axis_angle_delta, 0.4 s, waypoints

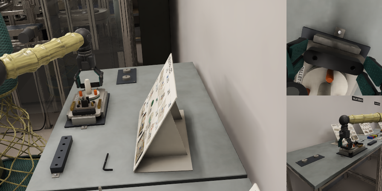R 611 -327 78, 0 0 -100, 99 -12 0, 98. Base. Camera 707 -1825 672, 10 90 -42, 99 -14 -8

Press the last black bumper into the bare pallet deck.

position: 0.0 0.0 -0.2; rotation: 0.21 -0.71 -0.67 0.2; gripper: 8.8
base: 0.0 0.0 0.0
